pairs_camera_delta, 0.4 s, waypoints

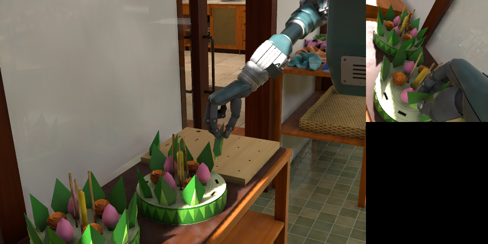R 97 27 1138, -10 98 16, -98 -7 -17, 6, tips 15 35 125, 24 56 125, 7 57 126, -10 41 60, -21 40 55. Base. Camera 601, -4 -94 -34

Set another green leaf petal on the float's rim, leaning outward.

position x=+5 y=+29 z=+6 rotation rx=-0.2 ry=-0.5 rz=-0.2 grip=-6 thumb thumb_x=+1 thumb_y=+6 thumb_z=-2 index index_x=-1 index_y=-3 index_z=-1 middle middle_x=+0 middle_y=-3 middle_z=-1 ring ring_x=+0 ring_y=+0 ring_z=+0 little little_x=+0 little_y=+0 little_z=+0 | base forward=+0 left=+0 turn_left=+0.0
